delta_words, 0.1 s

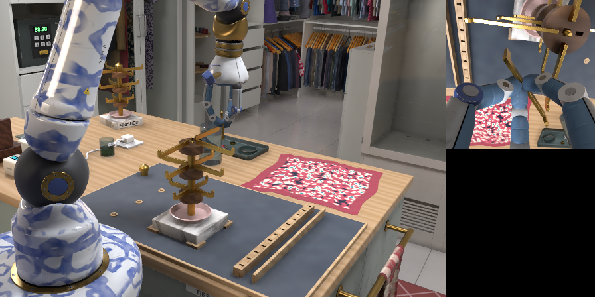R 12 298 1021, -3 100 4, -56 -5 83, 0, tips 0 -7 145, 9 5 146, -5 2 145. Base. Camera 572, 1 34 94, 100 -3 0

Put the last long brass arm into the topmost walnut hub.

R left 45 up 24 near 7 tipaway 1 ccw 22 open 22t500519487i472484477m526486479 B500500500
